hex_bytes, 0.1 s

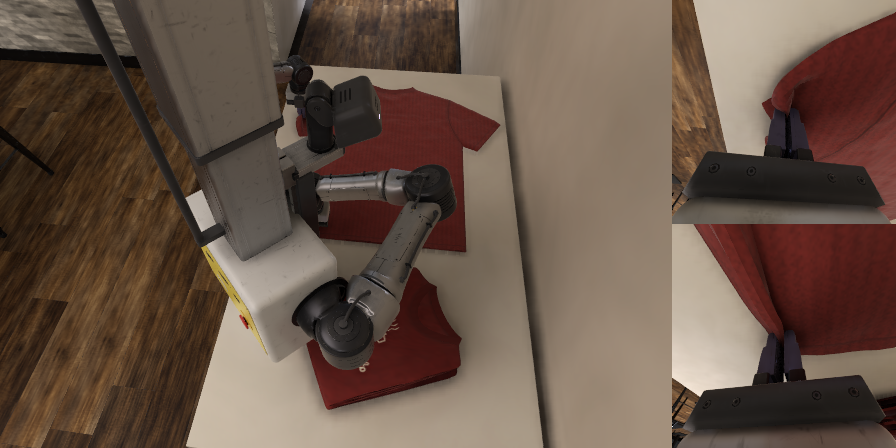R -93 1090 756, 0 100 0, 99 0 -13, 6. L -144 1090 1256, 0 100 0, 99 0 -13, 3. Base. Camera 1905, -2 82 58, 100 3 0

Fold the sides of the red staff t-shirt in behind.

800800800800800800EC27FD80D7FE800800800FDE800800800
